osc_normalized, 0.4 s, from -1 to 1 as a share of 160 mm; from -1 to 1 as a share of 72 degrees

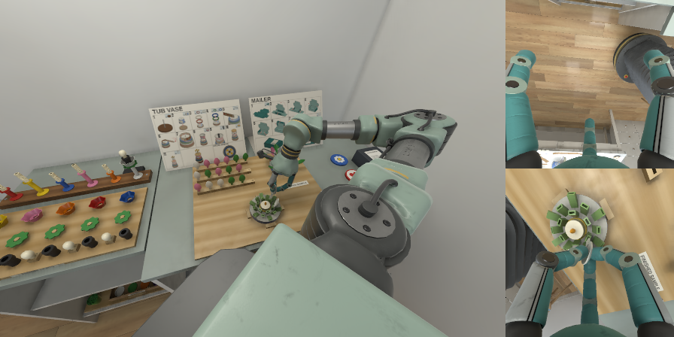R 264 -430 115, 9 25 -96, -14 -96 -26, 3, tips 0 -11 146, 7 5 145, -8 4 145. L 554 333 340, 0 0 -100, 0 -100 0, 142, tips 0 82 147, 71 -41 147, -71 -41 147. Base. Head -51 45. Camera 76 -64 612, 45 -55 -70, -77 -63 0

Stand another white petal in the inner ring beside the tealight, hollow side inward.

[-0.001, 0.001, -0.016, -0.002, 0.006, 0.030, 1.00, -0.006, 0.006, -0.003, 0.008, -0.003, 0.006, 0.000, 0.000, 0.000, 0.000, 0.000, 0.000, 0.000, 0.000, 0.000, -1.00, 0.000, 0.000, 0.000, 0.000, 0.000, 0.000, 0.000, 0.000, 0.000, 0.000, 0.000, 0.000, 0.000, 0.000]
